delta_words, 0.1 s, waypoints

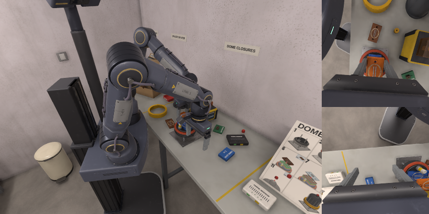R 127 518 514, -1 100 -1, -51 0 86, 100. L 91 536 750, -10 98 18, 86 0 51, 50. Base. Camera 1548, -4 54 84, 100 7 0

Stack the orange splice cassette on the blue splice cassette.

R right 0 tipaway 0 L right 1 down 4 tipaway 0 close 10 B500500499
